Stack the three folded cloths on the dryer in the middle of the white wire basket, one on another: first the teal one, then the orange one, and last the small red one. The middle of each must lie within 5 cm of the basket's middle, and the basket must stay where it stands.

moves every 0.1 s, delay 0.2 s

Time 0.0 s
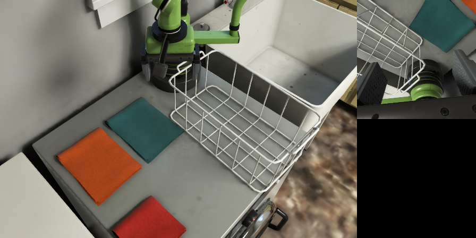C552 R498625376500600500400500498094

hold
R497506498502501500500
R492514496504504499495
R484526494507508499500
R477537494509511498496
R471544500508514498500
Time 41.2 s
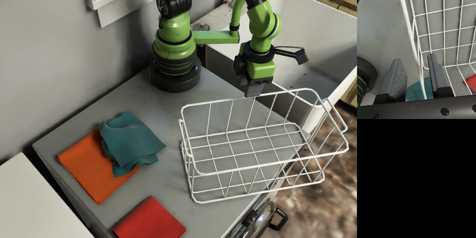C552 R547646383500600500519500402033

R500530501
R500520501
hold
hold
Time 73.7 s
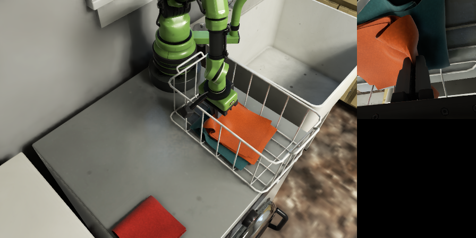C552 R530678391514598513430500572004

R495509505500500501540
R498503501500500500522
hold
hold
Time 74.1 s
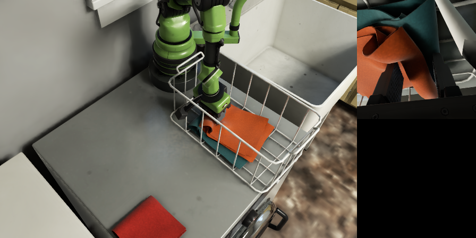C552 R528683394513598513430500572046

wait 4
R500488500500500500506
R500473500500500500518
R501455499
R500444497
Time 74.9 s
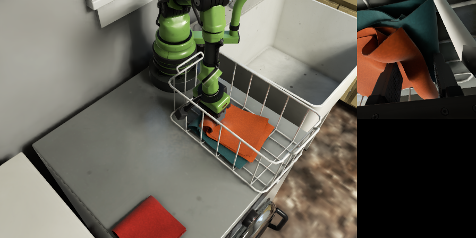C552 R528682394513598513430500571047

R496439488499499503503
R491440478498499505500
R484445465496499507500
R479453456495499507500
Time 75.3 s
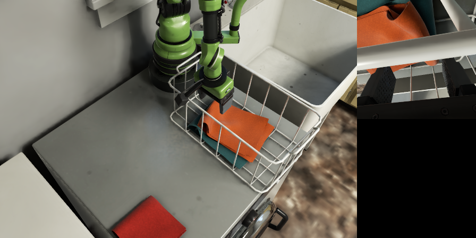C552 R528665393514598513430500571067

R472466449493499507500
R466479445491499507500
R460496444490500508500
R458510445490500507500
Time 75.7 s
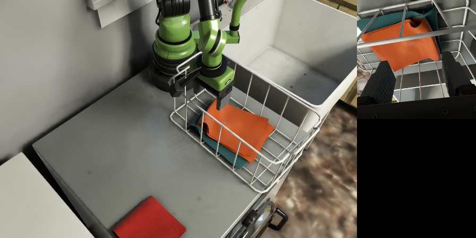C552 R522649379506600507429499570067

R457520446490500507500
R457526447489500507500
R457528448489500507500
R458530449488499507500
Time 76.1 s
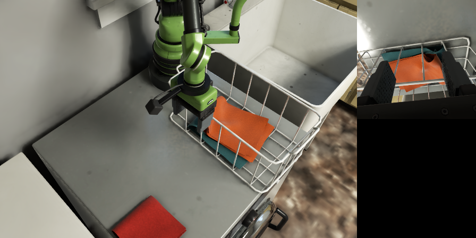C552 R508650360498600496429501570067

R458530449488499507500
R458531449488499508500
R459532451487500508500
R461533454486500508500
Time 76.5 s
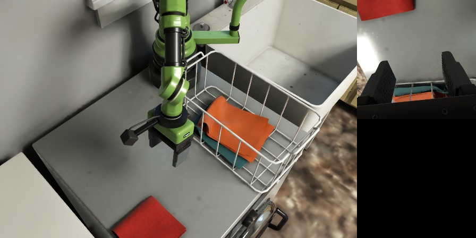C552 R494659342491598484428505569067

R468530462487500507500
R476525471489499506500
R486516482493499504500
hold
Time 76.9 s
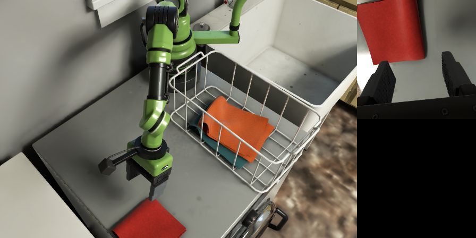C552 R482670327482594470427508568067

R498503497
hold
hold
hold
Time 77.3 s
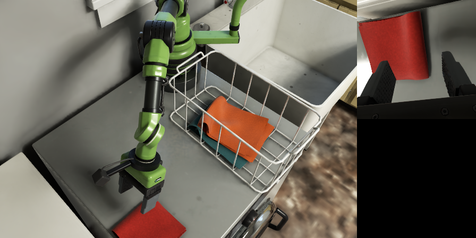C552 R478674322479591464427510567067

R500511497
R499522494
R499531493
R498533493
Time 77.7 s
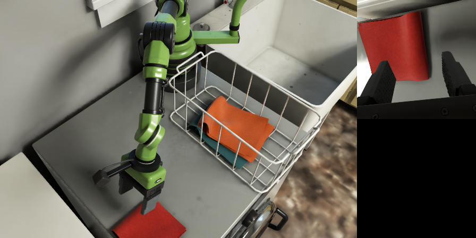C552 R478676322479591464426510567067

R498529494
R498522495500500500482
R501513494
R505507494500500500472
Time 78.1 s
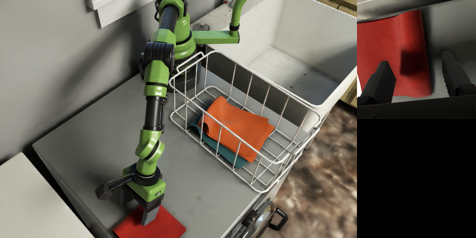C552 R478686319479591464427510567067

R507503493
R507502493499500500490
R507503493499500500490
R507503493499500500490
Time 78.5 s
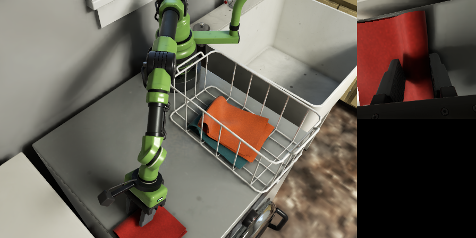C552 R479688317479591464427509567028

R506503494500500500490
R506503494499500500490
R504503497500500500490
R503503499500500500490
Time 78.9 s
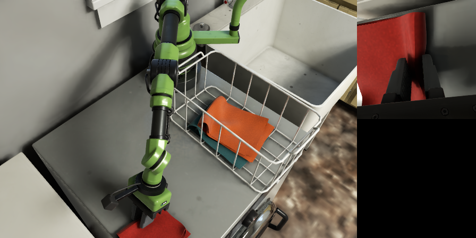C552 R481688315479591464427510567019

R501504501501500500493
R501504502501500500494
R500506502501500500495
R500506502500500500495
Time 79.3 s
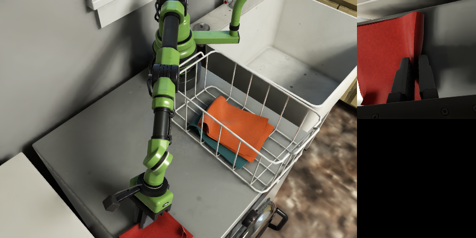C552 R482688314479591463427510567010

R500506502501500500495
hold
hold
hold
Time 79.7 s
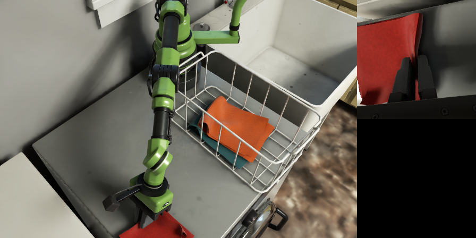C552 R482687314479591463426511567008

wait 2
R503496504503501498500
R507483507506501496500
R513465510509501493500
R517448512511501491500
R520438515511501491500
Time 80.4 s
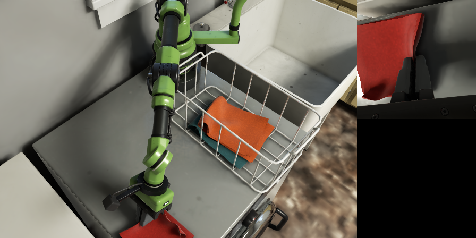C552 R483685315481592466427510568003

R522436517511501491500
R522437519510501492500
R522439520509501493500
R519448518507501494500
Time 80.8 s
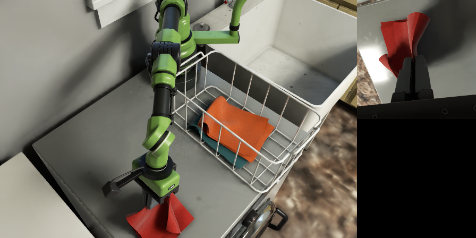C552 R489667319490597478429509570003

R514460514505500496500
R508476509
R504488505502500499500
hold
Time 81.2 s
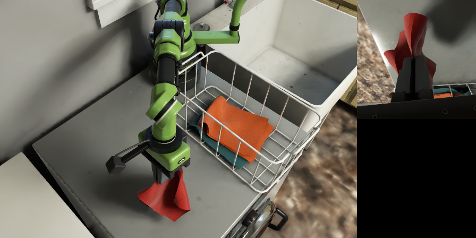C552 R495649325497599486430508571003

hold
R500500500
hold
hold
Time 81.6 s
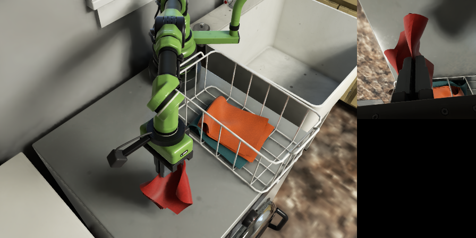C552 R496646327498599488430507571003

hold
hold
hold
hold
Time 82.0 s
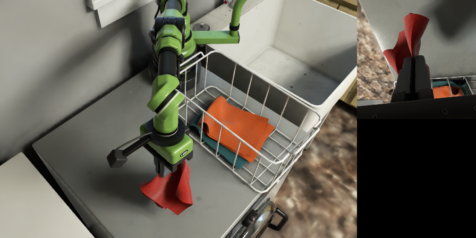C552 R496646326498599488430507571003

hold
hold
hold
hold
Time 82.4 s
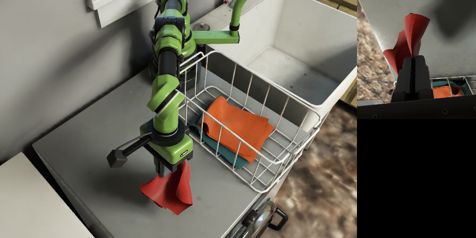C552 R496646326498599488430507571003

hold
hold
hold
hold
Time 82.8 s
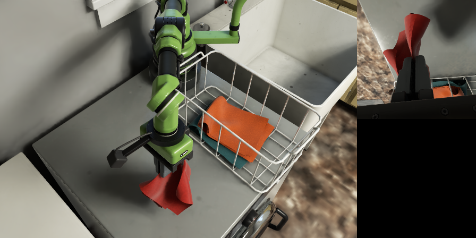C552 R496646326498599488430507571003

hold
hold
hold
hold
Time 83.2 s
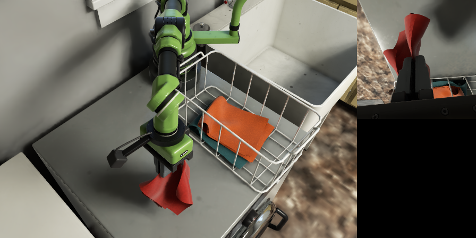C552 R496646326498599488430507571003

hold
R504489504500500499500
R509476508501500498500
R515459514502500497500
R519449519503500497500
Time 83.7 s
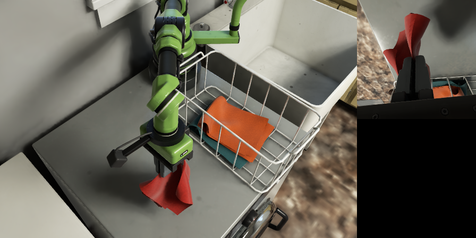C552 R497645327498599488430507571003

R523443523502501496500
R526442526502501496500
R531444529
R535448532502500497500
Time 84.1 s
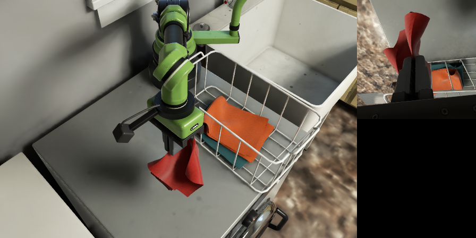C552 R502630332501599490431508572003

R541456535502500498500
R545464538502500499500
R550473539503500500500
R553481540503499501500
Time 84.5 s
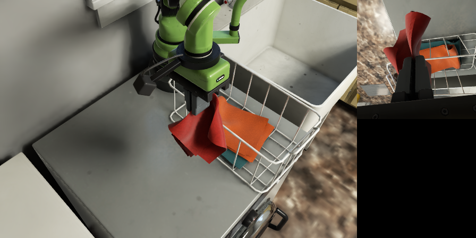C552 R514611343505600491431509572003

R556491540
R557500540502499502500
R557511538502499502500
R554522535501499503500
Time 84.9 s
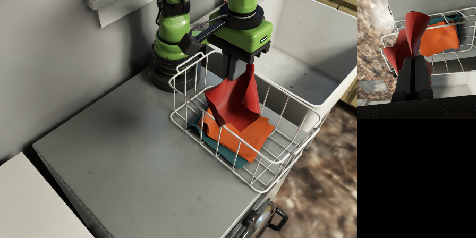C552 R531604356504600494431507572003

R546537527500499504500
R536550518499500505500
R523561507498500506500
R512566499497501506500
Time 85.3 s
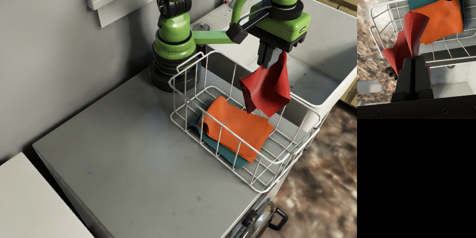C552 R549610368500600495429503571003

R504569494496501507500
R499569493495501506500
R495567497
R491564503499500501500
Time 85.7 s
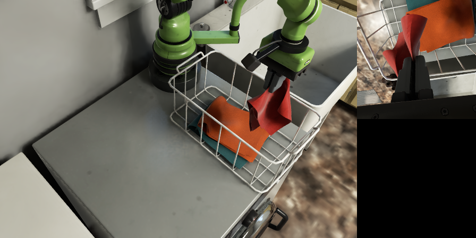C552 R555631369492599492430500571003

R483556512504500496500
R476549519508500492500
R470541524512500487500
R467536527513500486500
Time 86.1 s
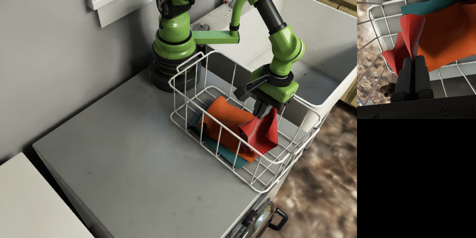C552 R552654370489599490430499571003

R468533527511500488500
R471531525508500491500
R475531523
R478530521
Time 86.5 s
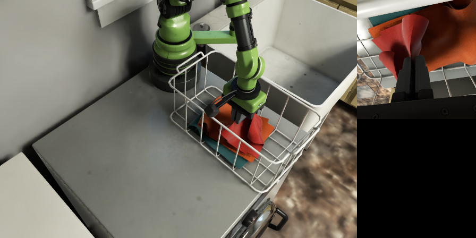C552 R541667378504600504430500571003

R483528517
R488524513500500501540
R493516508500500501540
R496508503500500501540
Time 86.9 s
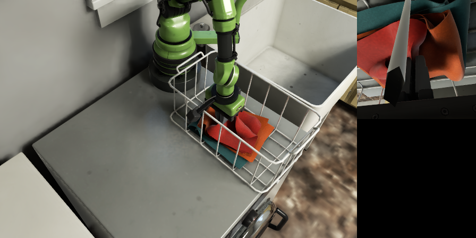C552 R533678385509599508430500571003

R499502501
hold
hold
R500500500
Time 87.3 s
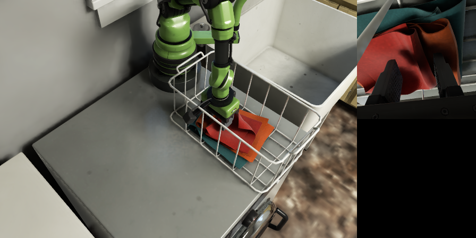C552 R532682387508599508430500571046

hold
hold
R500490500500500499503
R500479500500500499511
R501464499
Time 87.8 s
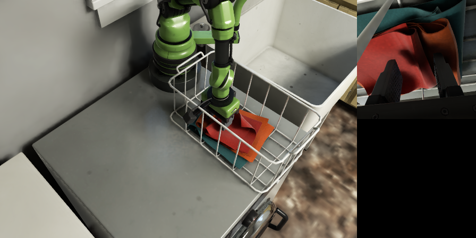C552 R532682387508599508430499571047

R501454498500500500510
R502447495500500501500
R503445491499500502511
R504444486498500503500
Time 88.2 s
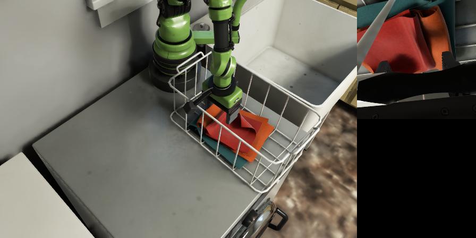C552 R532669387509599508430500571067

R505445483497500503510
R506447481497500504500
R507450481497500503506
R506458484498500503500
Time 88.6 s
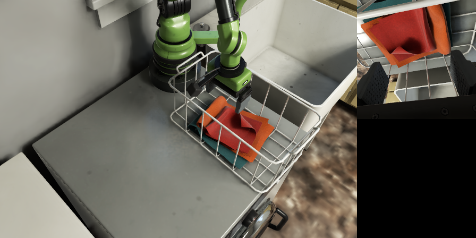C552 R533650382506600506430500571088

R505468487498500502500
R503481492
hold
hold
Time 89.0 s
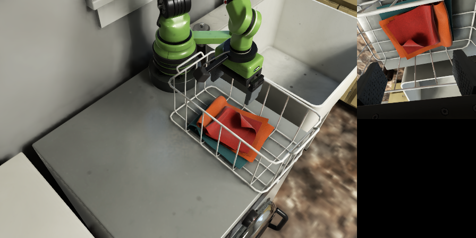C552 R535637377502600503430500571094

hold
hold
hold
hold
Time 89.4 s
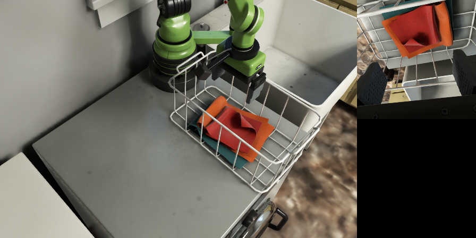C552 R535635376502600502430500571094

hold
hold
hold
hold
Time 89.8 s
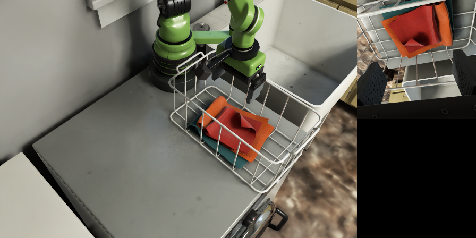C552 R536636376502600502430500571094

hold
hold
hold
hold
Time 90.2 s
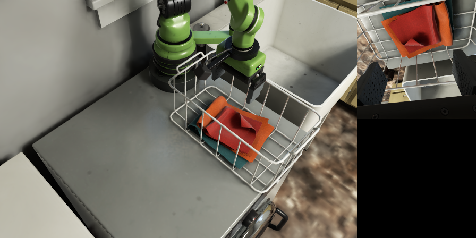C552 R536636376502600503430500571094

done
